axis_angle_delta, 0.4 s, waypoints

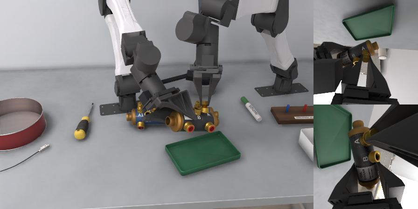R 358 -172 137, 74 37 -56, 43 38 82, 53. L 317 -114 164, 54 -14 -83, 30 95 3, 17. Camera 999 -386 636, -82 17 -55, 20 98 0

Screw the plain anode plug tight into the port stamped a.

right position: 0.0 0.0 0.0; gripper: 4.2
left position: -0.2 -0.3 -0.2; rotation: -0.53 0.14 0.84 11.9; gripper: 3.4
